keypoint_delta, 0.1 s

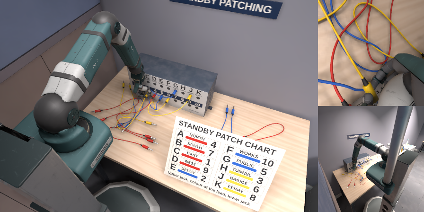R -106 912 867, 64 77 4, -76 62 21, 2, tips 19 34 106, 19 57 108, 7 45 62. Base. Camera 963, -3 76 65, 100 5 0

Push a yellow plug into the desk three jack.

R500499500499501507506496505t502522486i503479486m500500500 B500500500
